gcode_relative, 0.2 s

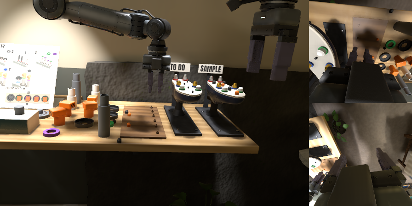R 525 -101 286, 0 0 -100, 0 -100 0, 94. L 321 243 156, 0 0 -100, -99 10 0, 23. Base. Camera 239 -600 345, 10 96 -27, 99 -8 6

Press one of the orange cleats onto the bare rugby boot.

T2 G91 G1 X-22.0 Y0.9 Z-18.6 A0.0 B0.1 C19.2 S23.8
